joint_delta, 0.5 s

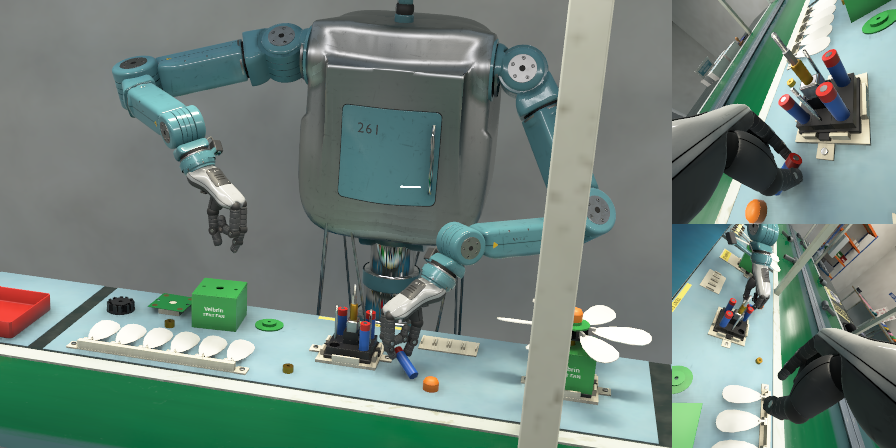R joints 56 71 -64 119 86 -51 -21, 406 -238 203, 0 0 -100, 47 88 0, 16, tips 15 25 124, 15 68 126, 6 44 74. L joints 24 33 -52 106 30 -54 7, 402 91 36, 0 0 -100, -69 72 0, 7, tips 15 -30 124, 15 -61 125, 6 -44 72. Torso joints 349. Base. Camera 2046 339 810, -93 -21 -31, -24 97 5

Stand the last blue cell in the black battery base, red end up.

R500500500500500500500499t500499500i500500500m500500500 L539529517494572492467498t500499500i500501500m500500500
